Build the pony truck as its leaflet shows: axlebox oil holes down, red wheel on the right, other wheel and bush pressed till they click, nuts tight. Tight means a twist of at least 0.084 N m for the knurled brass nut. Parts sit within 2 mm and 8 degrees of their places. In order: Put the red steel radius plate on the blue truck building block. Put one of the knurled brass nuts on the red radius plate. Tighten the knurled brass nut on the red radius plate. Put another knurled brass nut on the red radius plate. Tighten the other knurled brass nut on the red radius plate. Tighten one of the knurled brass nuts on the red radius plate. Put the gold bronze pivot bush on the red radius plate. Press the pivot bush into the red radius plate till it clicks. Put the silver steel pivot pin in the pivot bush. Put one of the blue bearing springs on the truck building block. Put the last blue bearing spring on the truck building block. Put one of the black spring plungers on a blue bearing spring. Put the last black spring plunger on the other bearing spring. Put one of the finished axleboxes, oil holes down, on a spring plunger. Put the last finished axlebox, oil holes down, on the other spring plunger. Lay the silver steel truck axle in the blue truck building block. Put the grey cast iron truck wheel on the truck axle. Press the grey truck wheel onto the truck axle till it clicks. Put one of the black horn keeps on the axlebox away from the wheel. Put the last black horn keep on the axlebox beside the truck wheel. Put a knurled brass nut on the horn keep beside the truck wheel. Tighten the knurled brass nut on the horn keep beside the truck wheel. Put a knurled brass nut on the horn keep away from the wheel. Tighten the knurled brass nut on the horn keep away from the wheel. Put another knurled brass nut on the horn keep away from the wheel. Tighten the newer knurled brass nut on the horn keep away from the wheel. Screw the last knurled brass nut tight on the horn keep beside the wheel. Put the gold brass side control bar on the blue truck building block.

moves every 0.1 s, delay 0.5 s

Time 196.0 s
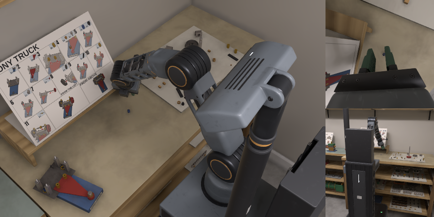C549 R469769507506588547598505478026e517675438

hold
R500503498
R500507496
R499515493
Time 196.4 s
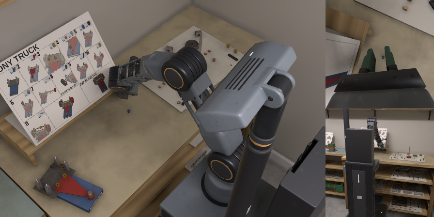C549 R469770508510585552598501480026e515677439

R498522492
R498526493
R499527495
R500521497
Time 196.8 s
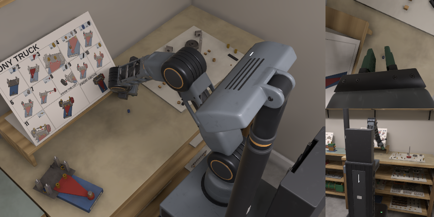C549 R469771508510585552598501480026e515677439

R500513499
R500506500
hold
hold
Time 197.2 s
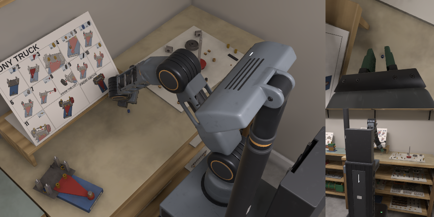C549 R468781505510585552598500480026e512680440

hold
hold
R500502500
R500504500
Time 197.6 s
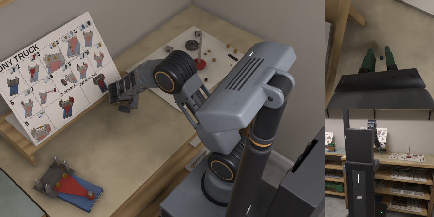C549 R468786504510585552598500480026e509682442

R500507500
R500508500
R501507500
R500504500
R500502500
hold
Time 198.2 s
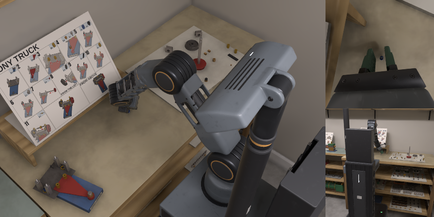C549 R468787504510585552598500480026e509683442

hold
R500500500500500500497
R500500500500500500496
hold
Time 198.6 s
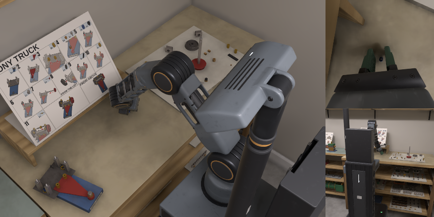C549 R468789504510585552598500480026e508684443

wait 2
R500500500500500500497
hold
R500500500500500500497
hold
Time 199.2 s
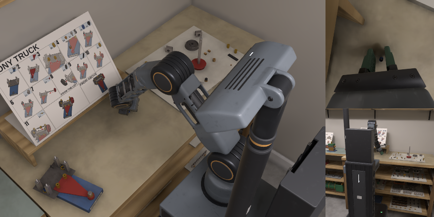C549 R468790504510585552598501480024e508684443

R500500500500500500497
hold
R500500500500500500497
hold
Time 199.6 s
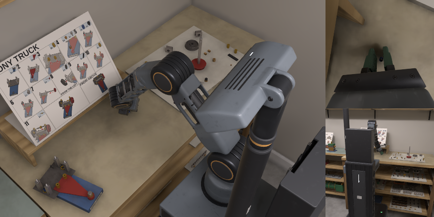C549 R468790504510585552598501480019e508684443

R500499500500500500497
hold
hold
hold
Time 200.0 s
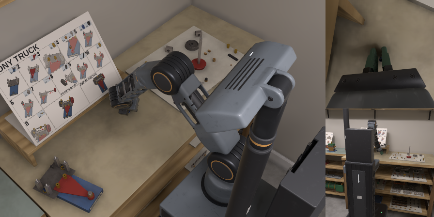C549 R468790504510585552598501480013e508684443

hold
R500497500
R500493500
R499486498
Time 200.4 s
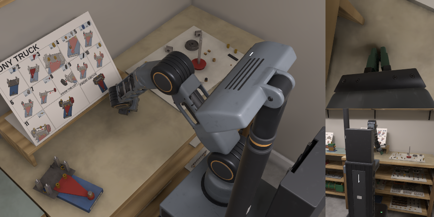C549 R468789504510585552598500480009e508684443

R496479495499500500500
R489474485496501502500
R480474473493503503500
R470478461489504505500
R463483452485505506500
R459488447483506506500
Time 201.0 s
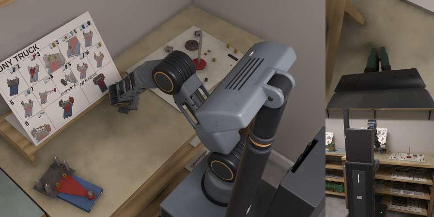C549 R468786504510585552598501480009e509683442

R458491444482507506500
R457494444482507506500
R457496444482506506500
R457498444482506505500
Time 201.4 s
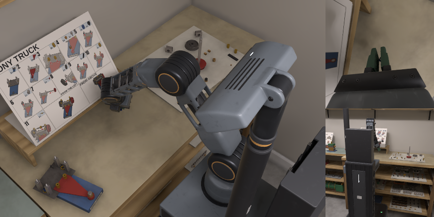C549 R460776494508590543597503477009e511678435

R458499445483506505500
R462501450485506504500
R467504457488504503500
R476509468493503502500
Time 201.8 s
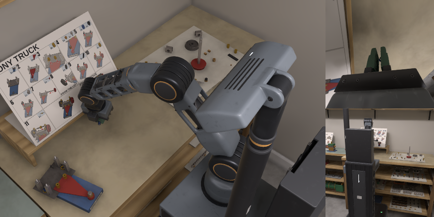C549 R442771471502598520594505467009e507679430

R484515479
R492521489499501500500
R496524496499500500500
R499520499
